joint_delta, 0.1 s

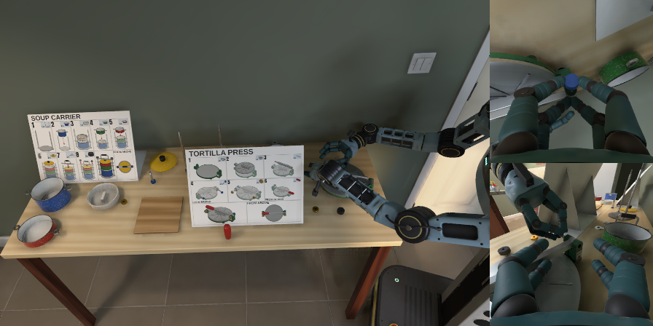R joints 8 21 0 74 103 -55 -1, 574 -211 77, 63 75 -18, 77 -64 0, 63, tips 19 -40 131, 19 39 132, -19 40 131, -19 -40 131. L joints 50 -8 -43 43 53 -53 -158, 611 -121 74, 28 -62 -74, 95 5 31, 15, tips 18 16 130, 19 -15 130, -19 -5 131, -19 4 131. Torso joints 738. Base. Camera 533 838 1080, 26 -65 -71, -94 -33 -4

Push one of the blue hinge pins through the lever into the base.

R500500500499500500500501t500500500i500500500m500500501r500500500 L505496501492501500498486t501475488i499540470m500537469r500463469 B500500500
